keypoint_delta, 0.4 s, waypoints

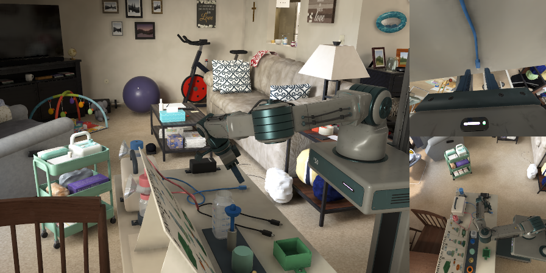R 129 550 1231, 49 87 8, -17 0 99, 32. Base. Camera 599, 0 31 95, 100 -1 0

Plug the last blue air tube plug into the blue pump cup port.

R506535503499500496503500497 B500500500
